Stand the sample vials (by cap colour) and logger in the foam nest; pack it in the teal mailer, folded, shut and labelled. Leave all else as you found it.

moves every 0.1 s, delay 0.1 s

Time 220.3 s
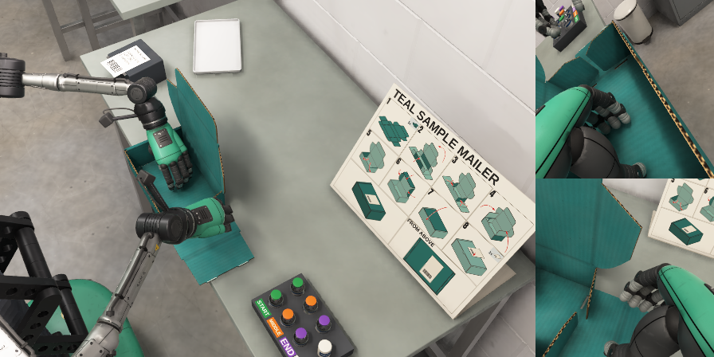C553 R465758416481593533587500549051t515514624i521580625m504580625r488581621l473583609e424706308 L439777463501600500451501587052t515487625i521421625m504419625r488419622l473417609e348727498

Lt499499499
Li498491500
hold
R503507504
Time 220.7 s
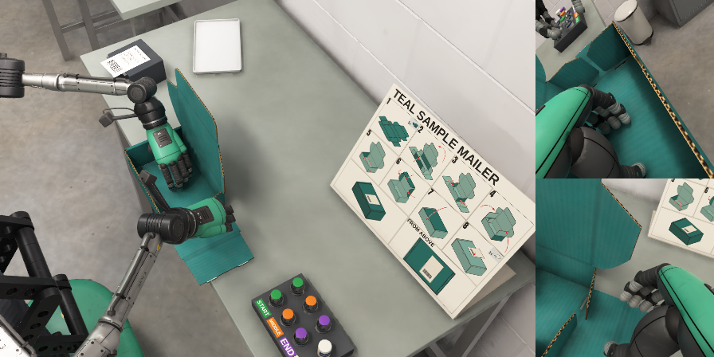C553 R465758416481593533587500549051t515514624i521580625m504580625r488581621l473583609e424706309 L439777463501600499451502587052t515487624i521421625m504419625r488419622l473417609e347727498

R501521510 Lm500499502
R499531516 Lt499499501i499491501
R497531519
R494523521
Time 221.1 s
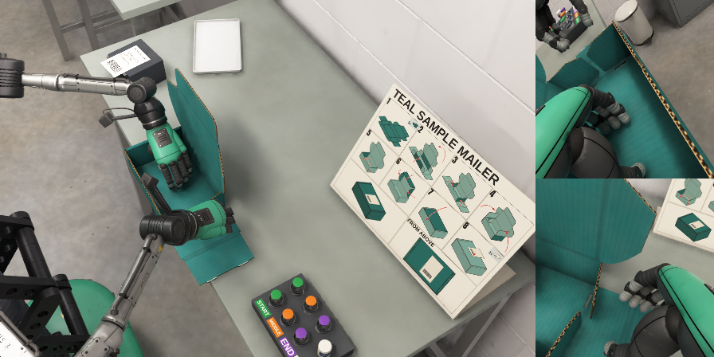C553 R464765420481593533587501549051t515514624i521580625m504581625r488581621l473583609e424712312 L439777463501600499451502587052t515487624i520420625m504419625r488419622l473417609e347727498

R491512523 Lt498498501
R489505525
R488501526
R493500517 Lt498499500i500491500
